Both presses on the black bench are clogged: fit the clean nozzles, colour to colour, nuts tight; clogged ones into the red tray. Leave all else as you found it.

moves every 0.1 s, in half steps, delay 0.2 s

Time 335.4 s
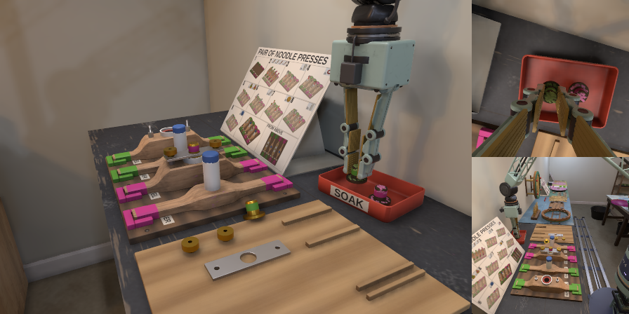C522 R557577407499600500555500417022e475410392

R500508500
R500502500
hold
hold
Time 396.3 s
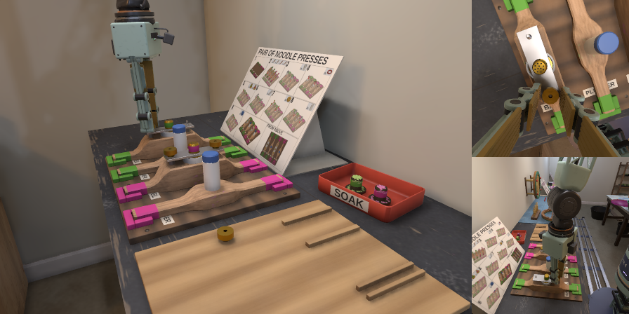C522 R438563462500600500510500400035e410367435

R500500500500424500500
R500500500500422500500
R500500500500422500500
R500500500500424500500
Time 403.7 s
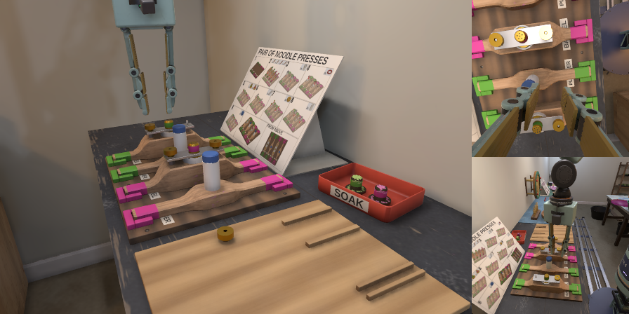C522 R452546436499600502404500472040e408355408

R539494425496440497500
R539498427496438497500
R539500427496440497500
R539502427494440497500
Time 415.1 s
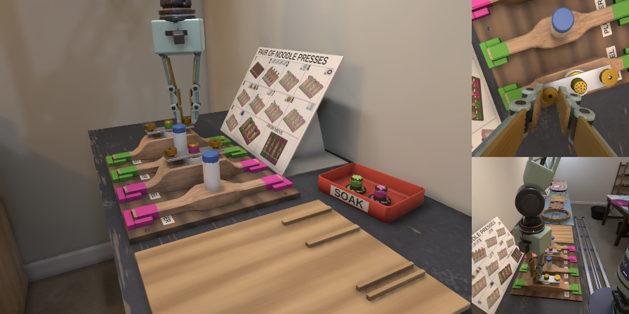C522 R461562473500600500401500515025e420373436

hold
hold
R500500500
R500500502500478500500
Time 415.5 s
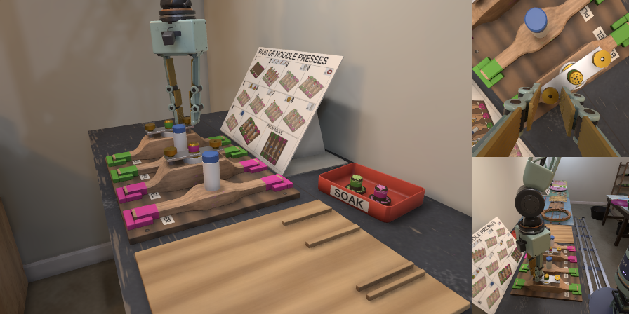C522 R461562473500600500406500533035e420374436

R500500500500452500500
R500500500500434500500
R500500500500426500500
R500500500500424500500
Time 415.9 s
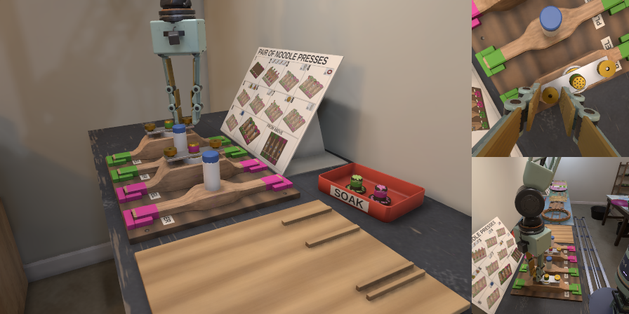C522 R461562473500600500400500502035e420374436

R500500500500424500500
R500500500500422500500
R500500500500422500500
R500500500500422500500
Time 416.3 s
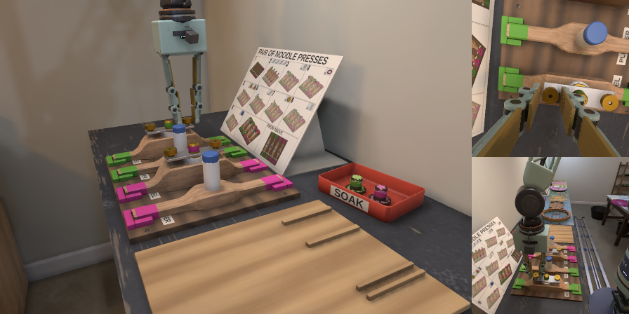C522 R461562473500600500416500445035e420373436

R500500500500422500500
R500500500500422500500
R500500500500422500500
R500500500500422500500
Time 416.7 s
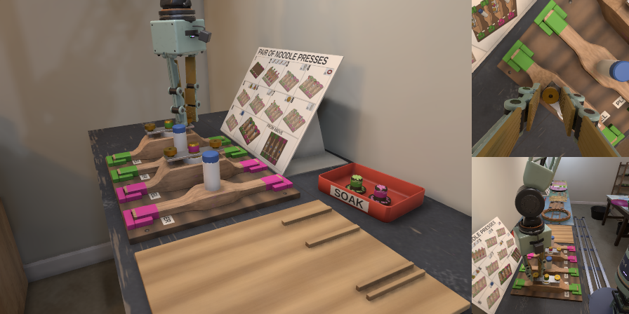C522 R461562473500600500463500407035e420373436

R500500500500422500500
R500500500500424500500
R500500500500424500500
R500500500500422500500
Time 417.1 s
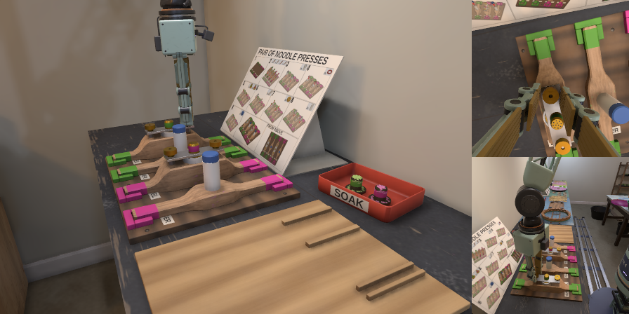C522 R461562473500600500522500402035e420373436

R500500500500422500500
R500500500500424500500
R500500500500422500500
R500500500500420500500
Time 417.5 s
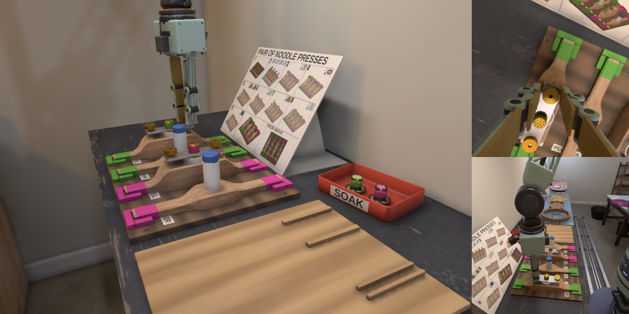C522 R461562473500600500573500432035e420373436

R500500500500420500500
R500500500500422500500
R500500500500424500500
R500500500500424498500
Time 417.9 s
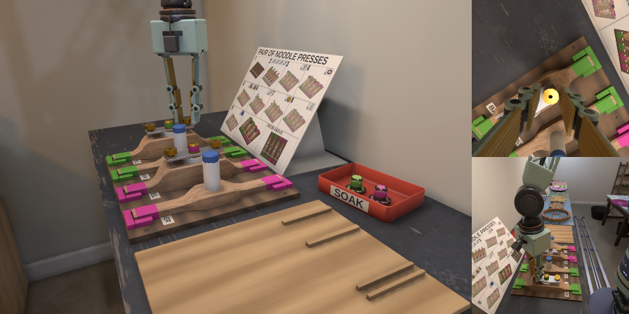C522 R461562473499600500599501487035e420374436

R500500500500424498500
R500500500500422500500
R500500500500422500500
R500500500500424500500
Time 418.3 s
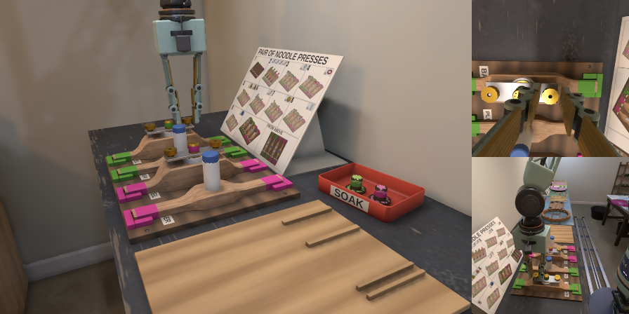C522 R461562473500600500589500545035e420373436

R500500500500422500500
R500500500500420500500
R500500500500422500500
R500500500500422500500
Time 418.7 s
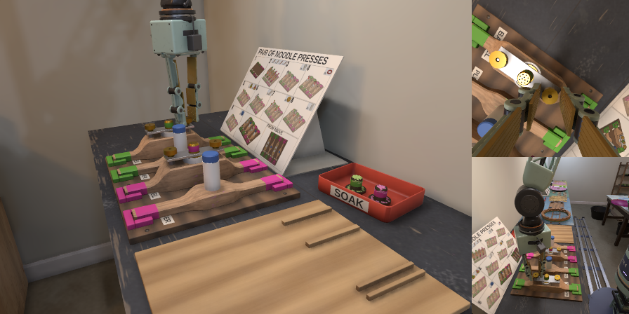C522 R461562473500600500547500588035e420373436

R500500500500422500500
R500500500500424500500
R500500500500428500500
R500500500500434500500
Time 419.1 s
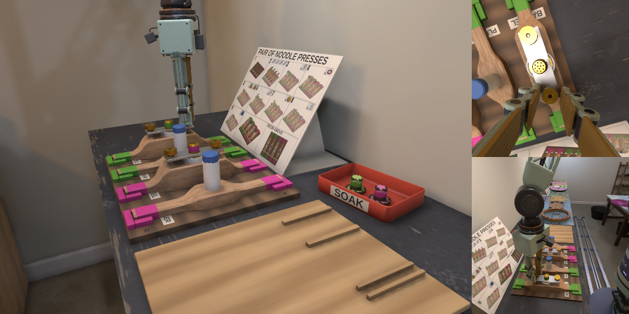C522 R461562473500600500489500599035e420373436

R498500500500452500500
R500500500500478500500
hold
hold
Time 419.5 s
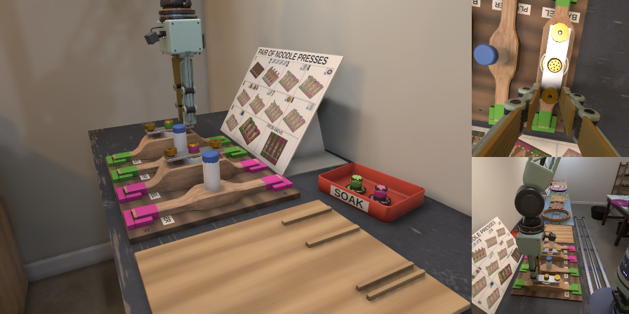C522 R461562473500600500454500589035e420374436

R500500500500502500481
hold
R500500500500500500500
hold
hold
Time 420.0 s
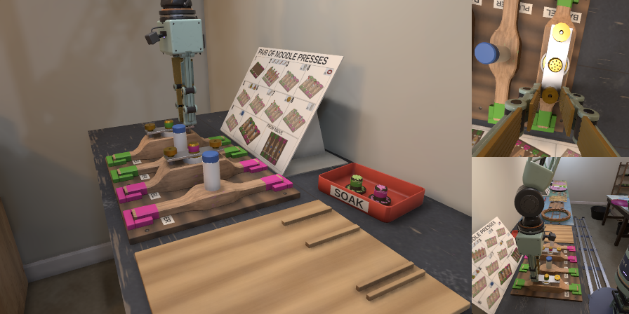C522 R461562473500600500455500589025e420374436

hold
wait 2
R500500500500526500500
R500500500500554500500
R500500500500568500500
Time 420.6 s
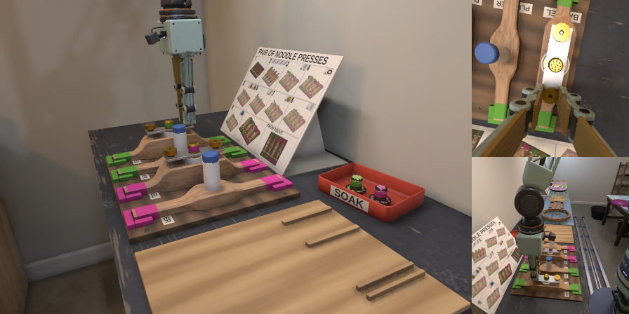C522 R461562473500600500457500590025e420374436

R500500500500574500500
R500500500500576500500
R500500500500576500500
R500500500500578500500
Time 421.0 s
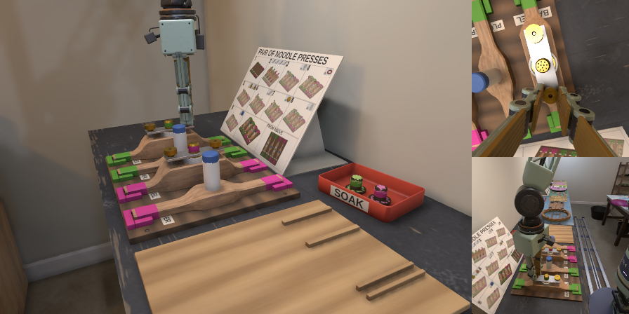C522 R461562473500600500510500600025e420374436

R500500500500578500500
R500500500500578500500
R500500500500580500500
R500500500500580500500
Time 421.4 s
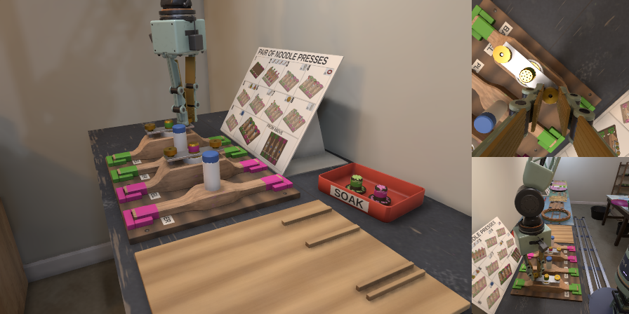C522 R461562473500600500564500576025e420373436

R500500500500578500500
R500500500500576500500
R500500500500576500500
R500500500500578500500
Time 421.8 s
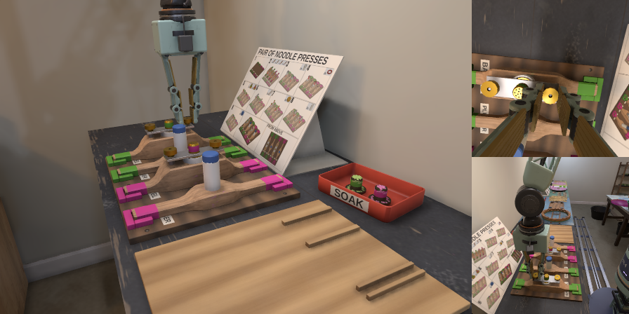C522 R461562473500600500597500525025e420373436

R500500500500578500500
R500500500500578500500
R500500500500578500500
R500500500500578500500
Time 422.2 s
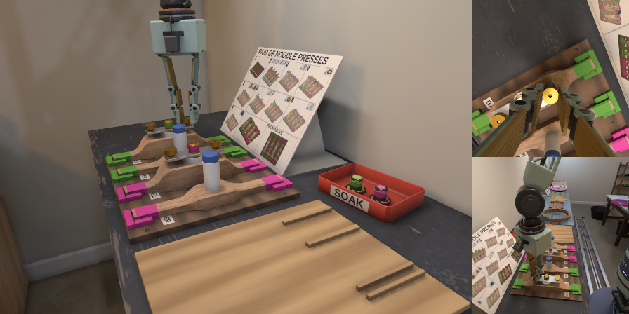C522 R461562473500600500594500466025e420373436

R500500500500580500500
R500500500500578500500
R500500500500576500500
R500500500500576500500
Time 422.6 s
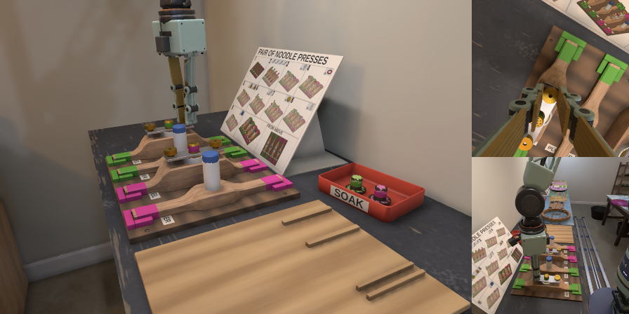C522 R461562473500600500558500418025e420373436

R500500500500578500500
R500500500500578500500
R500500500500576500500
R500500500500578500500
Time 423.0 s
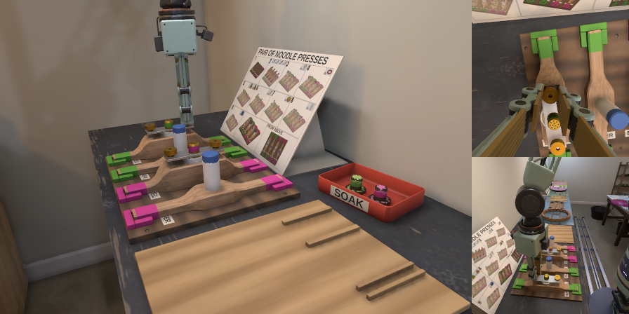C522 R461562473500600500501500400025e420374436

R500500500500580500500
R500500500500580500500
R500500500500578500500
R500500500500576500500
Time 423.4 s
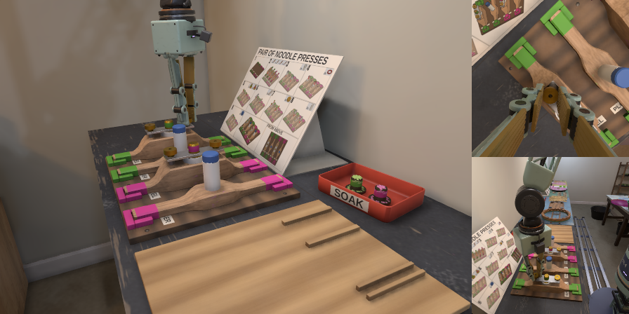C522 R461562473500600500444500417025e420374437

R500500500500578500500
R500500500500578500500
R500500500500576500500
R500500500500576500500
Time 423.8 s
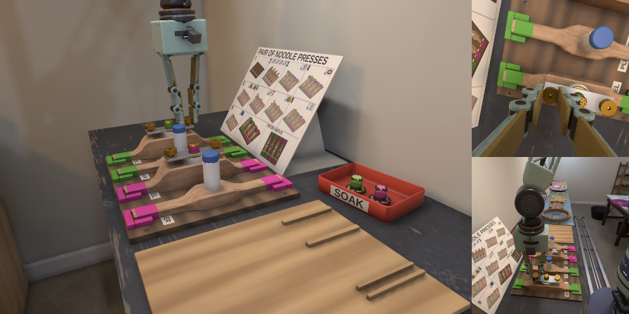C522 R461562473500600500407500464025e420374437

R500500500500572500500
R500500500500566500510
R500500500500544500500
R500498500500516500500
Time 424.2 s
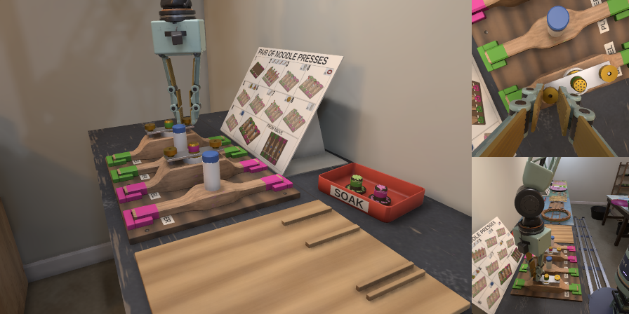C522 R461562473500600500402500520025e420374437

R500498500500502500500
hold
R500502500500480500500
R500500500500454500500
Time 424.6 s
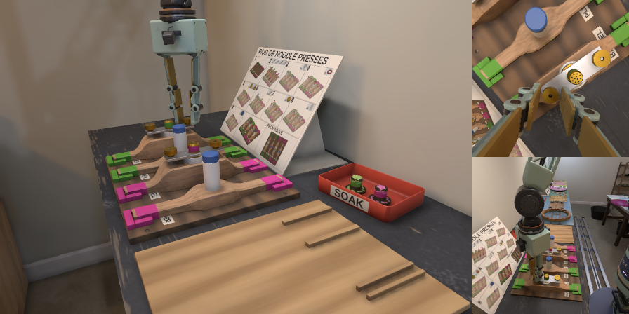C522 R461562473500600500406500533035e420374436

R500500500500436500500
R500500500500426500500
R500500500500424500500
R500500500500424500500
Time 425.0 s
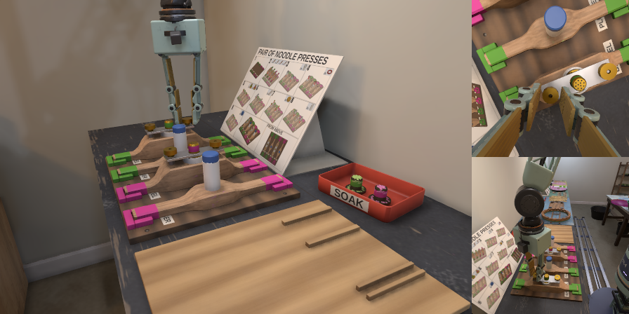C522 R461562473500600500400500496035e420374437

R500500500500422500500
R500500500500422500500
R500500500500422500500
R500500500500422500500
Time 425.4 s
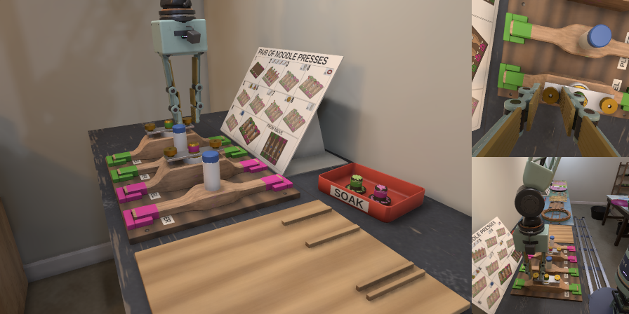C522 R461562473500600500420500440035e420374437

R500500500500422500500
R500500500500422500500
R500500500500422500500
R500500500500422500500
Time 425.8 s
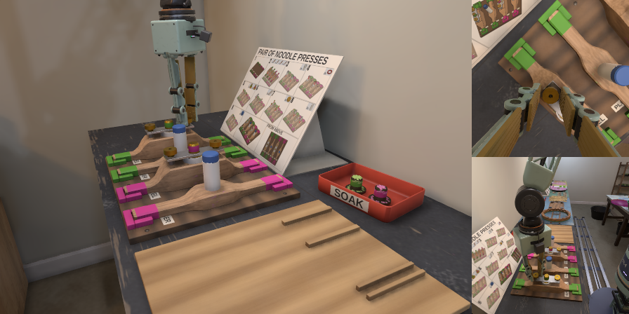C522 R461562473500600500469500405035e420373436

R500500500500424500500
R500500500500424500500
R500500500500424500500
R500500500500424500500
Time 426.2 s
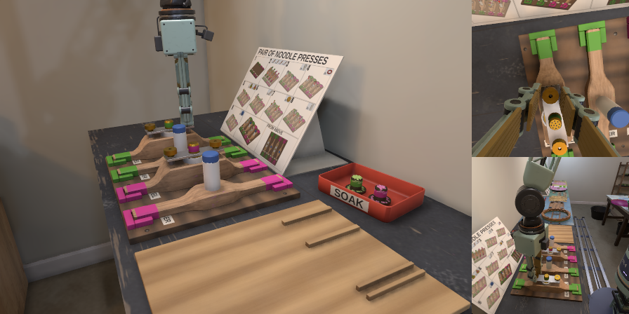C522 R461562473500600500528500404035e420373436

R500500500500422500500
R500500500500420500500
R500500500500420500500
R500500500500422500500
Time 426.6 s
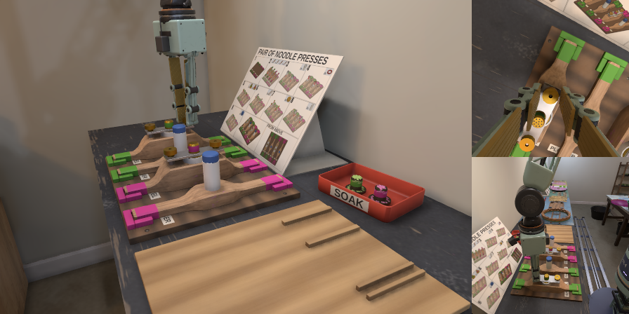C522 R461562473500600500578500437035e420373436

R500500500500424500500
R500500498500422500500
R500500498500422500500
R500500500500424500500
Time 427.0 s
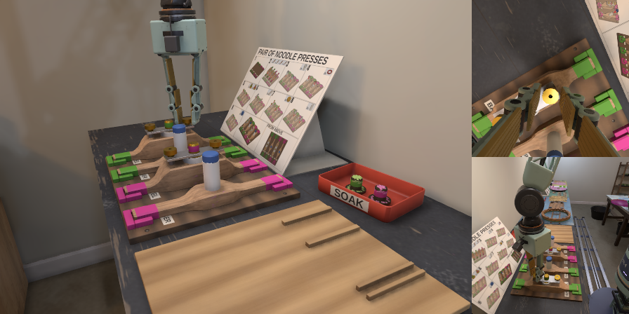C522 R461562473500600500600500493035e420374436

R500500500500424500500
R500500500500424500500
R500500500500422498500
R500500500500422498500
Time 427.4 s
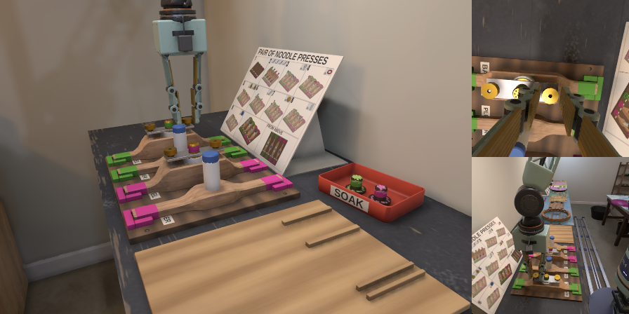C522 R461562473499600500586500550035e420374436

R500500500500420500500
R500500500500420500500
R500500500500422500500
R500500500500424500500
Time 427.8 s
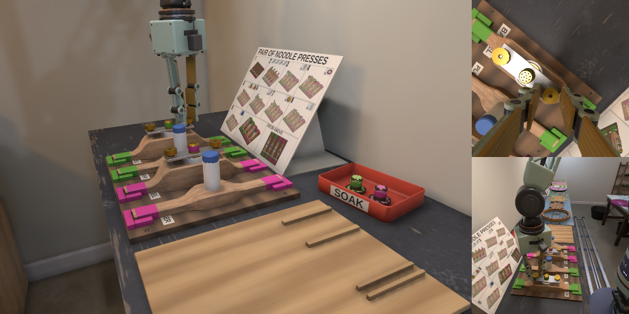C522 R461562473500600500542500591035e420373436

R500500500500424500500
R500500500500426500500
R500500500500432500500
R500500500500450500500
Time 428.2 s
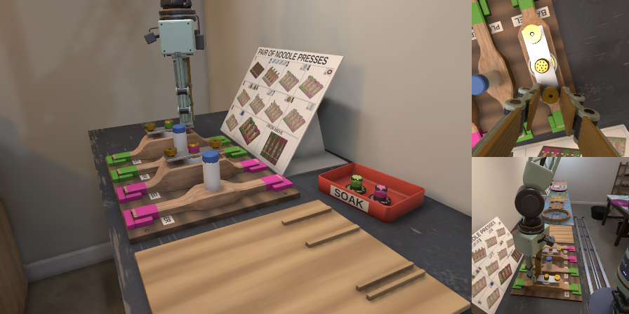C522 R461562473500600500483500599035e420373436

R500500500500476500500
hold
hold
R500500500500502500481
